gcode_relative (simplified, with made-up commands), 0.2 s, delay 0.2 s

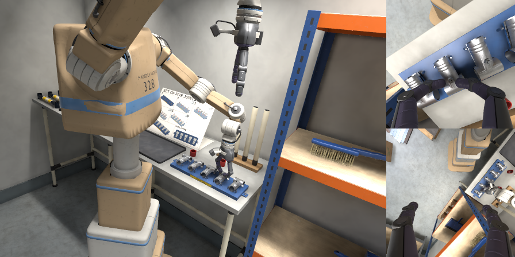R 364 -189 541, 0 0 -100, 0 100 0, 126, tips 0 -74 146, 0 74 147. L 410 136 51, 0 0 -100, -51 86 0, 16, tips 0 17 130, 0 -16 131. Base. Camera 288 -831 670, -4 92 -39, 99 8 10

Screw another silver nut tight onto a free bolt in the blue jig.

T2 G91 G1 X0.4 Y-0.1 Z-1.8 A0.3 B0.2 C23.1 S16.6
